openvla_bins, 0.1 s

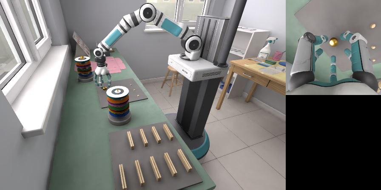R -308 -90 1141, -2 84 54, 50 47 -72, 69, tips 0 -37 147, 41 -13 150, 26 36 151, -26 37 151, -41 -13 150. Base. Camera 606, 2 -84 -54

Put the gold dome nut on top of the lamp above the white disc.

128 134 132 128 128 128 62 128 128 128 128 128 128 128 128 128 128 128 128 128 128 128 128 128 128
